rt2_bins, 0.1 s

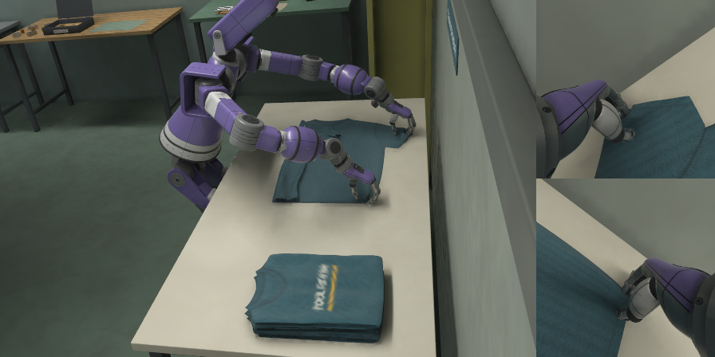R 604 -309 816, 0 0 -100, 100 -1 0, 30, tips 15 24 124, 21 69 125, 4 68 125, -13 67 122. L 725 184 816, 0 0 -100, -100 1 0, 29, tips 15 -24 124, 21 -68 125, 4 -69 125, -12 -67 121. Base. Camera 754 -1937 1858, -25 83 -50, 97 21 -13

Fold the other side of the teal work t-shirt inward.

0 127 128 128 128 128 128 193 128 129 128 128 127 128 128 127 128 128 127 128 127 128 128 128 128 128 199 128 127 128 128 129 128 128 129 128 128 129 128 128 128 128
